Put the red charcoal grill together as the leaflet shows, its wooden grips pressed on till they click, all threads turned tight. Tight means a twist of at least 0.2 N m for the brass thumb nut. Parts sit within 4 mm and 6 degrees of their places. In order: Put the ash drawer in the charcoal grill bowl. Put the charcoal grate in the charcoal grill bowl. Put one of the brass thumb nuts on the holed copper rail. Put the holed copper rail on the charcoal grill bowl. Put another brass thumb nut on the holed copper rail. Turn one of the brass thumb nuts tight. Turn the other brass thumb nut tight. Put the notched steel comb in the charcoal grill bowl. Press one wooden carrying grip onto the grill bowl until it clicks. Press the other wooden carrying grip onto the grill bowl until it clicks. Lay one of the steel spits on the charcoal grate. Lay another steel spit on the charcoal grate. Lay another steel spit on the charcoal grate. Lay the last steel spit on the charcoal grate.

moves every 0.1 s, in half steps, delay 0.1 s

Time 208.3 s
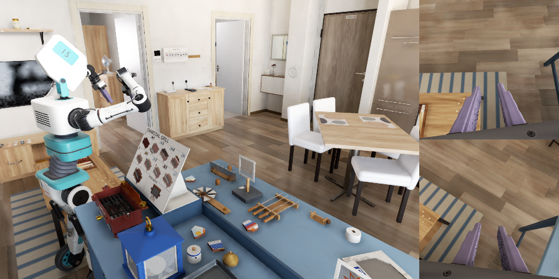C520 R387602689522589540587500451034e408575605 L318602742533589532570500428034e226570736

B558498471
B554498474
B548499476
B543499479
B536499482
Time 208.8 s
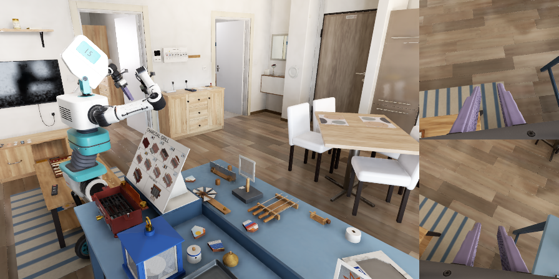C520 R415602702526589537581500442034e429575617 L353602761536589528561500421034e264570769

R498498500 L498500500 B530500485
B523500488
L496498499 B516500492
B509500496
hold
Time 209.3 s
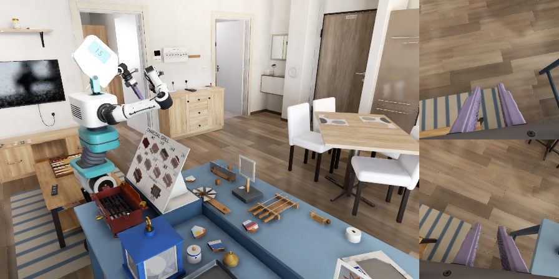C520 R426602705528589536579500438034e436575620 L366602767537589527558500419034e277570779

hold
hold
hold
hold
B502500499
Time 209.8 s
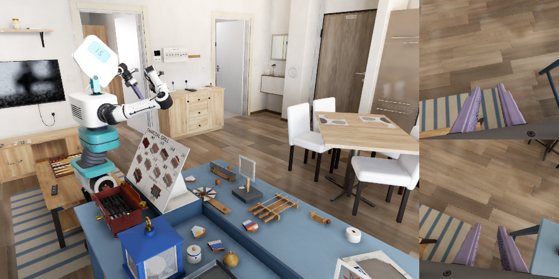C520 R425602705528589536579500438034e436575620 L365602767537589527558500419034e277570779

B507500495
B515500490
B525500485
B533499479
B541499474
